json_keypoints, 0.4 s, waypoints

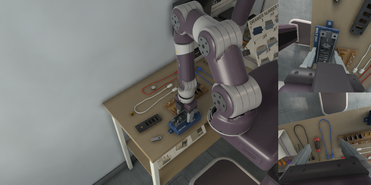R 339 -192 155, -1 0 -100, 0 100 0, 94. L 304 128 56, 1 -1 -100, 100 0 1, 56. Base. Camera -156 618 940, 60 -34 -73, -59 -80 -11
{"right": {"points": [339.3, -191.5, 274.5, 338.4, -248.8, 154.6, 338.7, -134.8, 154.4]}, "left": {"points": [302.7, 128.8, 176.0, 341.4, 128.2, 56.3, 265.7, 128.0, 55.8]}, "base": [0.0, 0.0, 0.000]}

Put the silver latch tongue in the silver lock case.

{"right": {"points": [339.4, -191.3, 274.5, 338.6, -248.6, 154.6, 338.8, -134.6, 154.4]}, "left": {"points": [303.0, 130.3, 193.1, 341.6, 129.4, 73.3, 265.8, 129.9, 72.9]}}
